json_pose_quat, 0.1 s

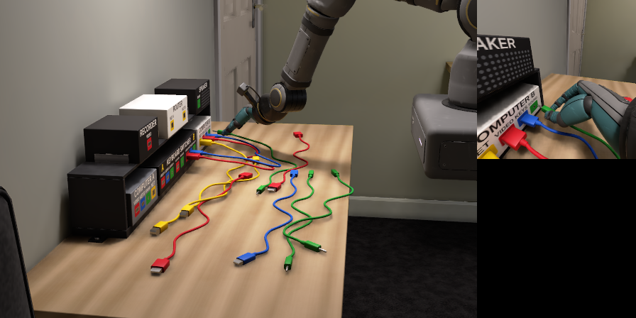R 575 -333 800, 75 -2 -66, 5 -100 9, 0, tips 16 31 104, 13 49 105, 6 37 53. Base. Camera 284 1149 1165, 17 -95 -28, -98 -17 -1
{"arm": {"position": [0.575, -0.333, 0.800], "rotation": [0.030, 0.911, 0.039, 0.410], "gripper": 0.000, "thumb": [0.016, 0.031, 0.104], "index": [0.013, 0.049, 0.105], "middle": [0.006, 0.037, 0.053]}, "base": [0.000, 0.000, 0.000]}

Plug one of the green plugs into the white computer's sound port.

{"arm": {"position": [0.576, -0.333, 0.800], "rotation": [0.028, 0.915, 0.041, 0.400], "thumb": [0.016, 0.040, 0.101], "index": [0.015, 0.041, 0.102]}}
